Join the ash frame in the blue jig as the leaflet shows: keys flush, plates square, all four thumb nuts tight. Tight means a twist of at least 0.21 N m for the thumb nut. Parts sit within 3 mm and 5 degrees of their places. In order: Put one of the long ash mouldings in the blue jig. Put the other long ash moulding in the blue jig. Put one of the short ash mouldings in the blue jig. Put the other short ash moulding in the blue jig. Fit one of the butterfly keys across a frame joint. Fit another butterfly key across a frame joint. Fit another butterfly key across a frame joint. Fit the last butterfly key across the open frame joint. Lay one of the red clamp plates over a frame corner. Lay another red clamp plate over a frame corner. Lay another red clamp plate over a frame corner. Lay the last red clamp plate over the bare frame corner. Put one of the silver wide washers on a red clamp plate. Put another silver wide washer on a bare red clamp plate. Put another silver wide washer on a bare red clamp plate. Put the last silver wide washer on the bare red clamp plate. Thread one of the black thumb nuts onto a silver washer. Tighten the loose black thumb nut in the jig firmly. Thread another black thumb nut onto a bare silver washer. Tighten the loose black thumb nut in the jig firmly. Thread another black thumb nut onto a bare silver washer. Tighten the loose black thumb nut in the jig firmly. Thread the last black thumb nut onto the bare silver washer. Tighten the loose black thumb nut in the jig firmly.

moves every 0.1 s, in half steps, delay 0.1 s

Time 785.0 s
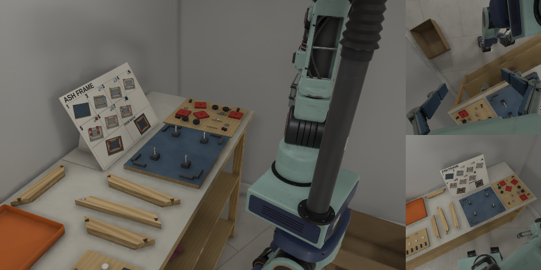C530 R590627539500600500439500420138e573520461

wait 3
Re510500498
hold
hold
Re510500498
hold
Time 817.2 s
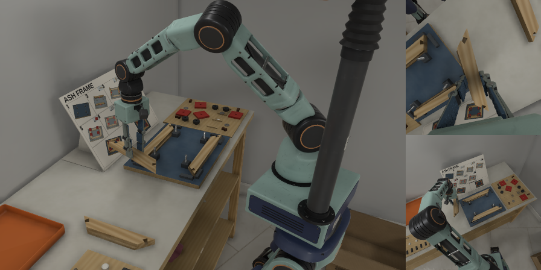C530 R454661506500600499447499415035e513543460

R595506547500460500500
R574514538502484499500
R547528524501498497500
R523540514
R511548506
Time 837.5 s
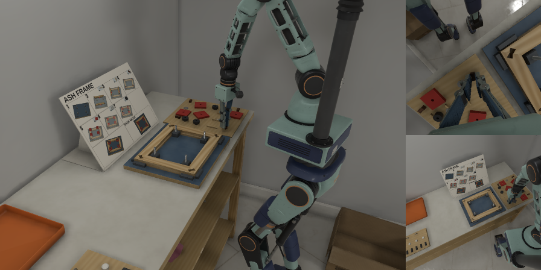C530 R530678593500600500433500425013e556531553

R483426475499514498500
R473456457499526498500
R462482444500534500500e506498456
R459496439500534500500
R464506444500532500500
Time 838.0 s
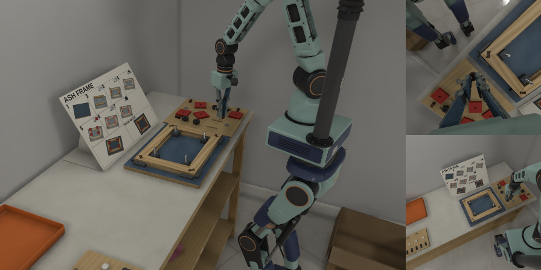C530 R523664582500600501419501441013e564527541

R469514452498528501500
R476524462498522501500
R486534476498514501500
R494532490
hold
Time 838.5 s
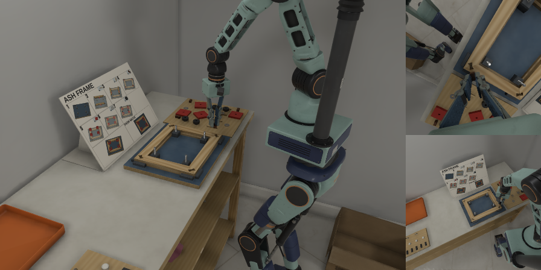C530 R517671572501600500409501459013e557531536

R500502500
R499500498501502502500
hold
R500498500500500500500
R504500494
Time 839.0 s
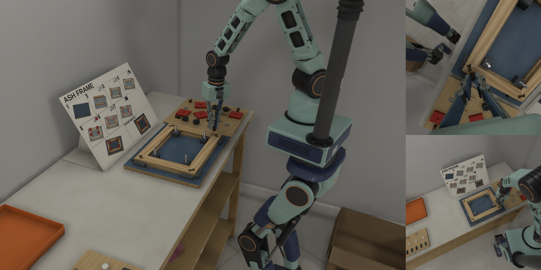C530 R517672572500600500408500460013e557531537

R515504483
R518506480
R513506484
R507508491
R503512497499500498500
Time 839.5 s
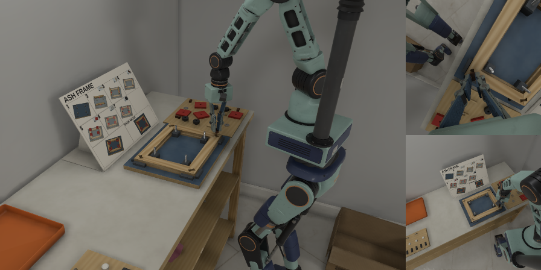C530 R520673568500600500409500460013e559530536

R501512502
R501510502
R500508500
hold
hold
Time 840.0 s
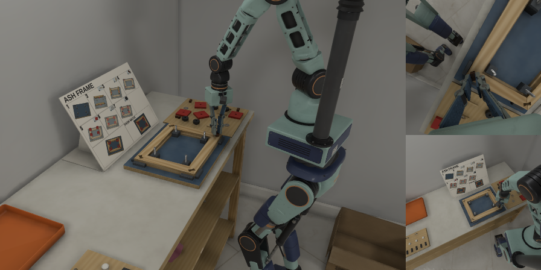C530 R520676568501600500409501460013e556532536

hold
R500502500
R500504500
R500506500
R502508499
hold
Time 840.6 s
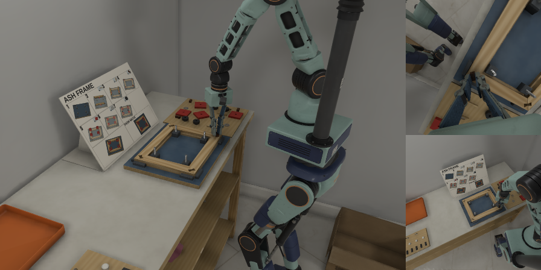C530 R520676568501600500408501460013e555532536

hold
hold
R500502500
R500506500500500500510
R500504500500500500506
hold
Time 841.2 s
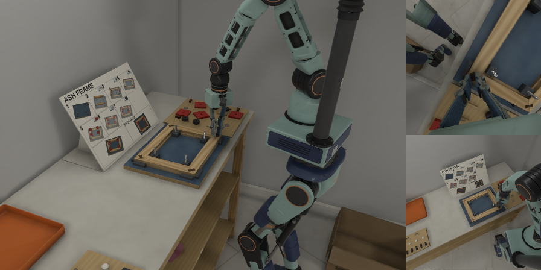C530 R520678568501600500409501460017e554533537

hold
hold
R500494500
R500488500500500500488
hold
R500498500
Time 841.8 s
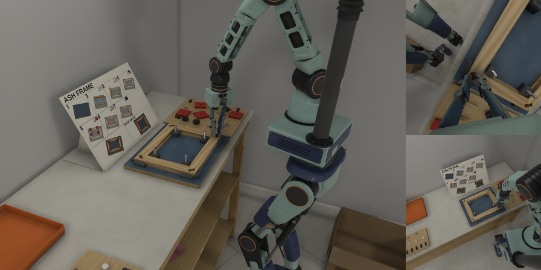C530 R520676568500600500408500460008e556532536

hold
hold
R500506500
R500514500
R500514500
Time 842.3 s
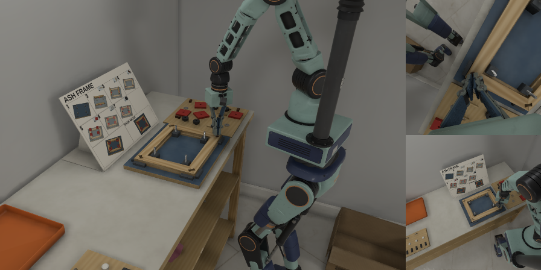C530 R520677568501600500409501460004e554533537

R500508500
hold
hold
hold
R500476500
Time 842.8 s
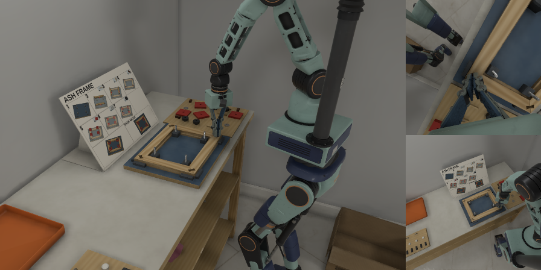C530 R520678568501600500409501460003e554533537

R502450504500502500520
R515444531500508500500
R525454561500516500500e534482514
R533472584500520500500
R539488594500522500500
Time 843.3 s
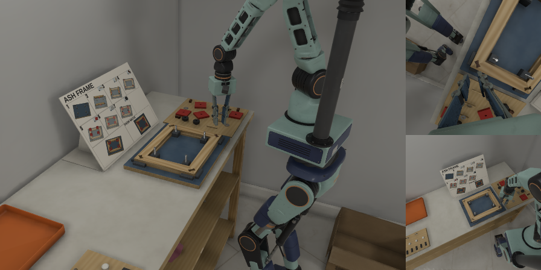C530 R525666580500600500405500469026e564528540

R541498598501524497500
R541500600501524497500
R541500600502524499500
R541500598502524499500
R541500598502524499500e471520545
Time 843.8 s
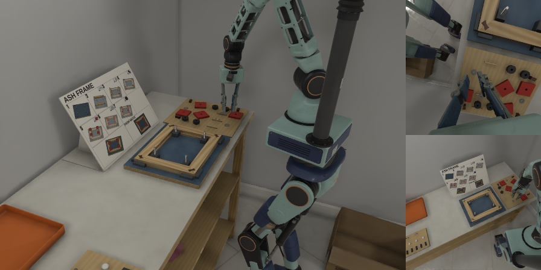C530 R536666607500600499400500492026e557531553

R541500598502524499500e471522549
R540500596502524499500e473524555
R541502598503524501500e474526558
R536508587503520501500
R531516574502518499500
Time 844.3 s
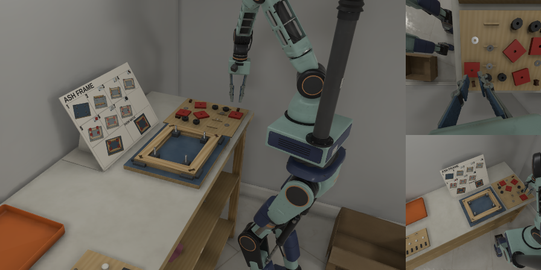C530 R546667633500600500401500514026e550538568

R522526554502514499500
R515534537502508499500
R508540520502504499500
R501540508
R501526502
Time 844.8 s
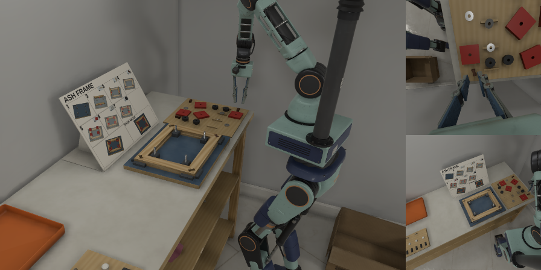C530 R550676642501600500402501522026e545545579

R500508500
hold
hold
R498510501501504502500
R498520501499506503500
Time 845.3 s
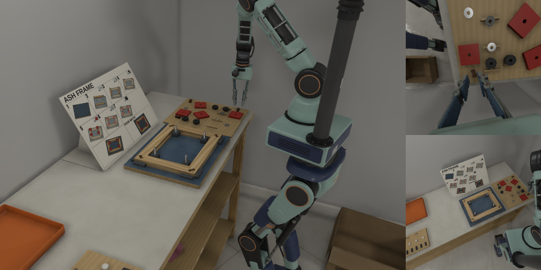C530 R549678643500600500403500523026e545546580

R500526500498504501500
R500526500
R500518500
R498506501502500499481
R500502500
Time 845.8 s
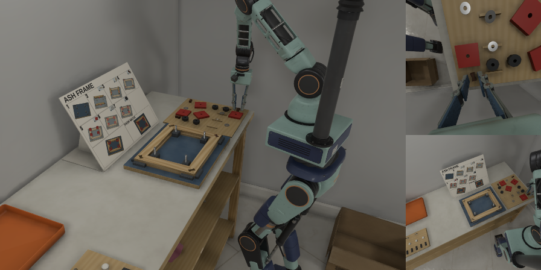C530 R549684643500600500403500524024e543549583

hold
R500500500
hold
hold
R500494500
R500466500
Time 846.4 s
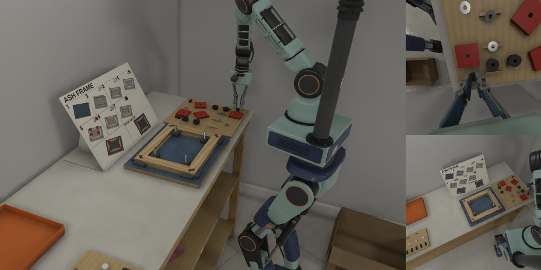C530 R549684642500600500403500524013e544549582

R497434497500502500500
R477418481498510501500e510466440
R450420462498518501500e501470424
R421448444499528498500
R399480429499534498500
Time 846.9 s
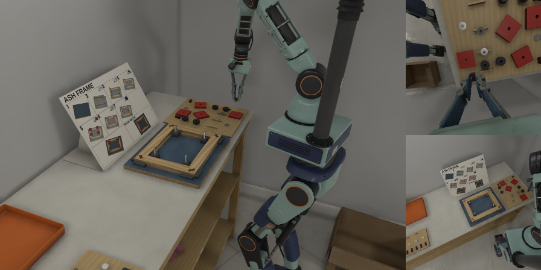C530 R542665637499600500406499534013e545540566

R391496424499538498500
R389500421498538501500
R392502422499538503500e466522430
R391500424499540503500e466528430
R392500423498540501500e471530434
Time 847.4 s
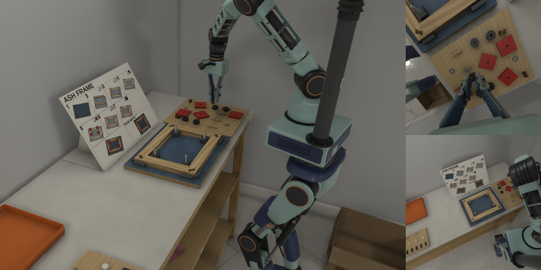C530 R513664616500600500424500565013e536546545

R392500422498538501500e472534438
R395502425501536502500
R397504428501536502500
R418510443499530503500
R439518458499522503500
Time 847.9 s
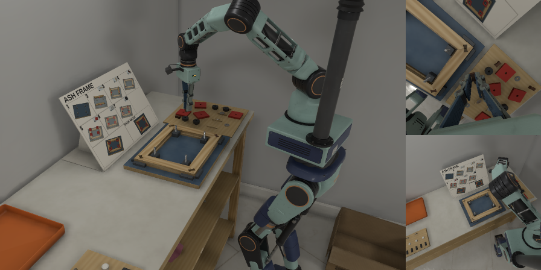C530 R484665594501600500451500587013e529556530

R463530474499514503500
R479536485498508501500
R491524495
R497508499
hold
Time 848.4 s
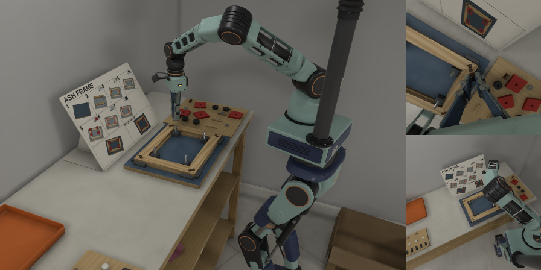C530 R477672589501600500460501592013e526561529

hold
R488502492
R476506484
R479508485e493518488
R490510491
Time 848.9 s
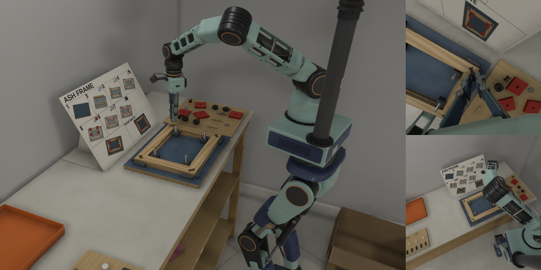C530 R473672587500600500460501592013e525563527

R497510497
R500510500
R500512500
R500512500
hold
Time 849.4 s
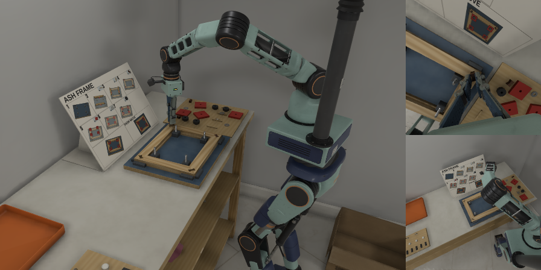C530 R473675586500600499460501592013e524565527

hold
hold
R500502500
R500506500
R500508500
R500508500
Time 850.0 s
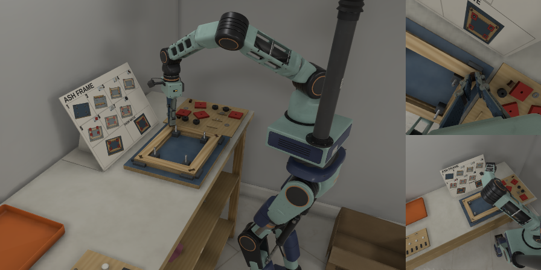C530 R473677586500600500460501592013e524566528

hold
hold
hold
R500502500
R500506500502500499510
R500504500502500499506
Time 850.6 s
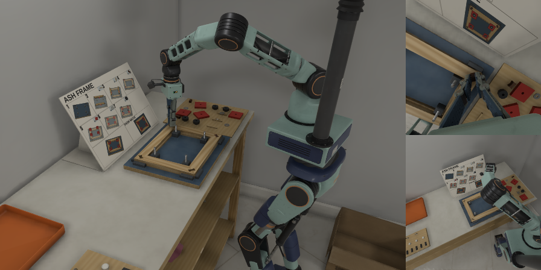C530 R473678586500600500460500592013e523566527

R500500500
hold
hold
R500494500
R500488500500500500488
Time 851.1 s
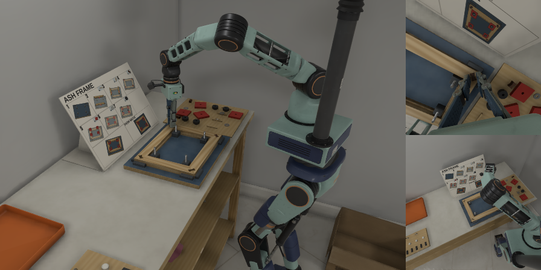C530 R473678586501600500460500592019e524566527

hold
R500496500
R500500500
hold
R500508500
R500514500
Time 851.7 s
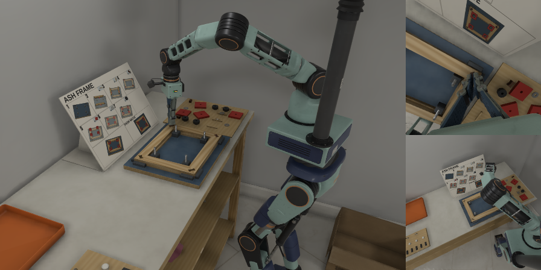C530 R473677586501600500460500592004e524566527

R500512500
R500508500
hold
R500502500
hold
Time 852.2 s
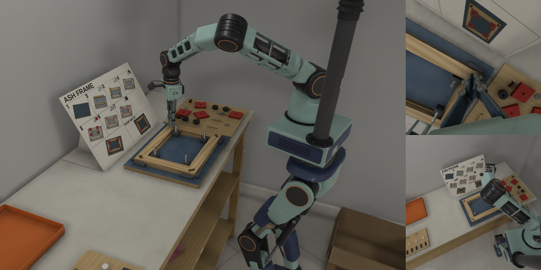C530 R473679586501600500460500592004e523567527

hold
R500498500
R500476500
R502452506500500500522
R509442531500490500500
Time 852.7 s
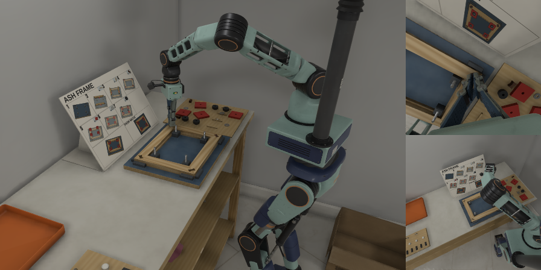C530 R473675586500600500460500592004e525564527

R515452563500478500500
R522470588500472500500e496488558
R526488600500468500500e491500567
R527498601500468500500e491504573
R528500603500468500500e494506578
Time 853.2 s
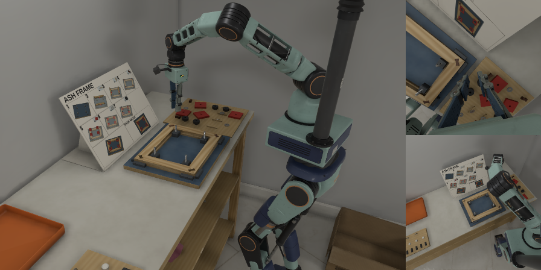C530 R478666607500600500440500580026e524561543

R528500603500466500500e496510580
R525500602500466500500
R526500604502466499500
R526500600502468499500
R526500600501468502500
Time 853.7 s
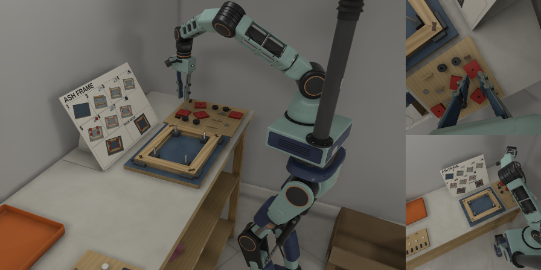C530 R484666636501600500418501557026e524565566

R525502598501468502500
R525508591502470499500
R518516575502476499500e506536560
R514528555500482500500e504536546
R510536539501488502500
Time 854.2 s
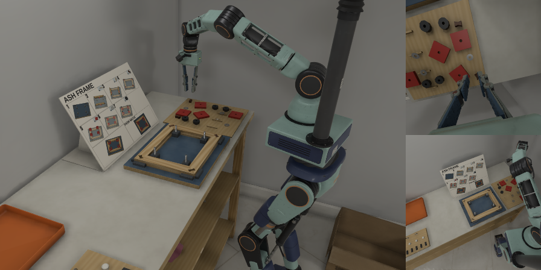C530 R490669660501600500405501533026e526574585

R505540522501494502500
R501538508503498501500
R500526500
hold
hold
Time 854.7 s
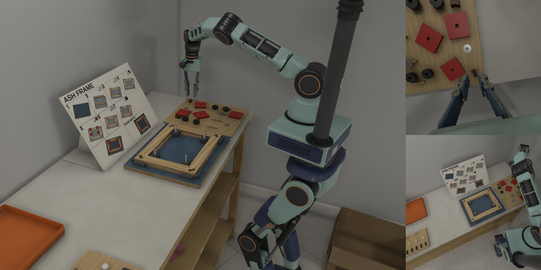C530 R491678664500600500404500528026e526578588

R500500500500500500500
R498500501500498500493
R498502501500494500500
R496506502498488501500
R496514502498486501500
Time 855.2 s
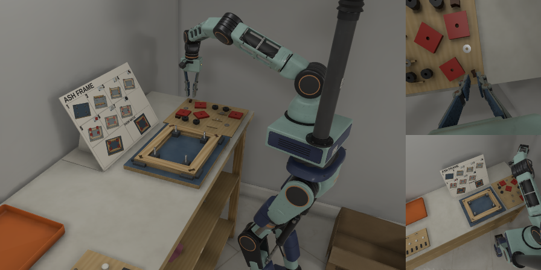C530 R491678664500600500403500525019e526578589

R498520501500490500500
R500524500500494500500
R500524500
R501516502
R498506501500500500488
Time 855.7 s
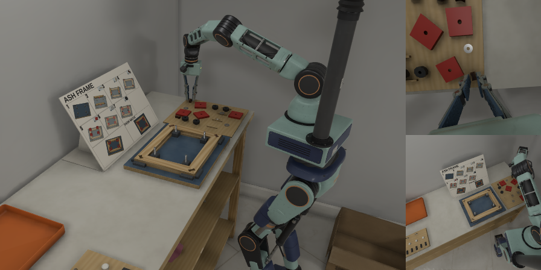C530 R490684664500600499402500518019e526581590

R500502500
hold
R500500500
hold
hold
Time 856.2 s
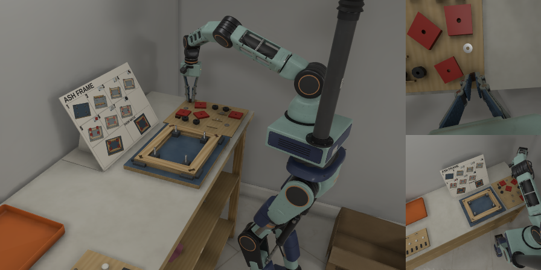C530 R490684664500600499402500518013e526581590

R500494500
R500468500
R498436496
R492416475500498500500e502454469
R483416449500494500500
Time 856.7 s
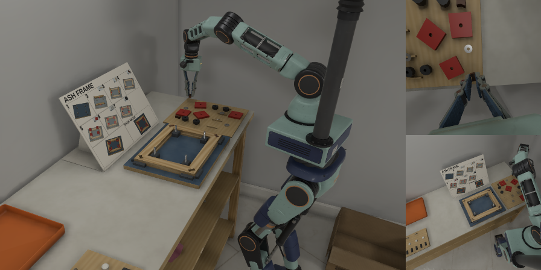C530 R490672662499600500402500518013e527574587

R470444413499490498500
R461478391499486498500
R457496381499484498500
R456500379497484499500e493472416
R456500379497486499500
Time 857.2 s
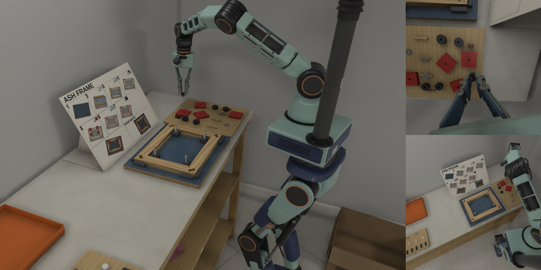C530 R480664633500600500400500505013e526562565

R456500379499486498500
R456500378500484500500
R458500379498484501500
R458500379498484501500e504492431
R456500379498484501500
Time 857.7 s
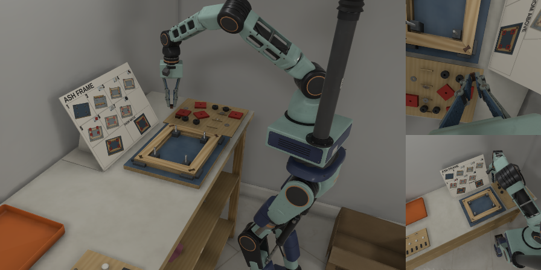C530 R469664600500600500400499490013e527557545

R456500378499484498500
R457500381499486498500
R458500377498486501500
R458500379498484501500
R456498379498484501500e501516445
